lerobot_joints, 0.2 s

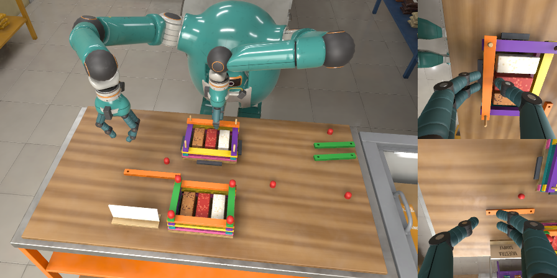R joints 131 65 -81 76 108 -102 -57, 580 -225 152, 0 0 -100, -15 99 0, 31, tips 0 -24 145, 12 23 147, -12 24 146. L joints 145 51 -93 114 -63 76 96, 390 15 80, 0 -1 -100, 99 12 0, 23, tips 0 21 146, 12 -19 147, -12 -19 147. Torso joints 377. Base. Camera 1143 159 839, -65 -15 -74, -23 97 0
{"right_j1.pos": 130.7, "right_j2.pos": 65.1, "right_j3.pos": -80.6, "right_j4.pos": 76.2, "right_j5.pos": 107.6, "right_j6.pos": -102.0, "right_j7.pos": -56.9, "right_grip.pos": 25, "right_thumb_x.pos": 0.0, "right_thumb_y.pos": -24.3, "right_thumb_z.pos": 145.3, "right_index_x.pos": 11.5, "right_index_y.pos": 23.4, "right_index_z.pos": 146.8, "right_middle_x.pos": -11.5, "right_middle_y.pos": 24.0, "right_middle_z.pos": 146.4, "left_j1.pos": 144.6, "left_j2.pos": 50.7, "left_j3.pos": -92.8, "left_j4.pos": 114.5, "left_j5.pos": -62.8, "left_j6.pos": 76.0, "left_j7.pos": 95.8, "left_grip.pos": 19, "left_thumb_x.pos": 0.0, "left_thumb_y.pos": 21.1, "left_thumb_z.pos": 146.3, "left_index_x.pos": 11.5, "left_index_y.pos": -19.5, "left_index_z.pos": 146.8, "left_middle_x.pos": -11.5, "left_middle_y.pos": -19.4, "left_middle_z.pos": 147.0, "t1.pos": 376.6, "forward.pos": 0.0, "left.pos": 0.0, "turn_left.pos": 0.0}

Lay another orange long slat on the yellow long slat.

{"right_j1.pos": 130.7, "right_j2.pos": 65.1, "right_j3.pos": -80.6, "right_j4.pos": 76.2, "right_j5.pos": 107.6, "right_j6.pos": -102.0, "right_j7.pos": -56.9, "right_grip.pos": 25, "right_thumb_x.pos": 0.0, "right_thumb_y.pos": -24.7, "right_thumb_z.pos": 145.7, "right_index_x.pos": 11.5, "right_index_y.pos": 22.7, "right_index_z.pos": 146.8, "right_middle_x.pos": -11.5, "right_middle_y.pos": 24.1, "right_middle_z.pos": 146.8, "left_j1.pos": 144.5, "left_j2.pos": 50.7, "left_j3.pos": -92.8, "left_j4.pos": 114.5, "left_j5.pos": -62.8, "left_j6.pos": 76.0, "left_j7.pos": 95.7, "left_grip.pos": 25, "left_thumb_x.pos": 0.0, "left_thumb_y.pos": 25.1, "left_thumb_z.pos": 146.2, "left_index_x.pos": 11.5, "left_index_y.pos": -24.5, "left_index_z.pos": 146.8, "left_middle_x.pos": -11.5, "left_middle_y.pos": -23.6, "left_middle_z.pos": 146.9, "t1.pos": 376.6, "forward.pos": 0.0, "left.pos": 0.0, "turn_left.pos": 0.0}
